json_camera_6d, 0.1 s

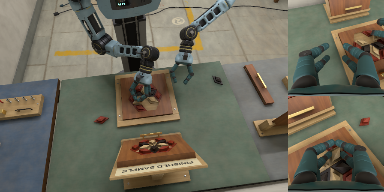R -29 11 867, -26 92 29, -92 -33 23, 0, tips 19 -10 128, 19 6 127, -19 18 131, -19 -18 131. L 178 -75 865, -13 97 19, -98 -16 14, 32, tips 19 24 131, 19 -24 131, -19 -24 131, -19 25 131. Base. Camera 1653, -4 -49 -87
{"right": {"position": [-0.029, 0.011, 0.867], "rotation": [-0.302, 0.206, -0.931, -0.918, -0.327, 0.225], "gripper": 0.000, "thumb": [0.019, -0.010, 0.128], "index": [0.019, 0.006, 0.127], "middle": [-0.019, 0.018, 0.131], "ring": [-0.019, -0.018, 0.131]}, "left": {"position": [0.178, -0.075, 0.865], "rotation": [-0.165, 0.168, -0.972, -0.978, -0.157, 0.139], "gripper": 0.032, "thumb": [0.019, 0.024, 0.131], "index": [0.019, -0.024, 0.131], "middle": [-0.019, -0.024, 0.131], "ring": [-0.019, 0.025, 0.131]}, "base": [0.000, 0.000, 0.000]}

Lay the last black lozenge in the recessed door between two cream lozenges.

{"right": {"position": [-0.029, 0.018, 0.880], "rotation": [-0.305, 0.214, -0.928, -0.917, -0.327, 0.227], "gripper": 0.000, "thumb": [0.019, -0.010, 0.128], "index": [0.019, 0.005, 0.127], "middle": [-0.019, 0.006, 0.127], "ring": [-0.019, -0.007, 0.127]}, "left": {"position": [0.217, -0.083, 0.869], "rotation": [-0.027, 0.186, -0.982, -0.999, 0.038, 0.035], "gripper": 0.032, "thumb": [0.019, 0.023, 0.131], "index": [0.019, -0.024, 0.131], "middle": [-0.019, -0.024, 0.131], "ring": [-0.019, 0.025, 0.131]}, "base": [0.000, 0.000, 0.000]}
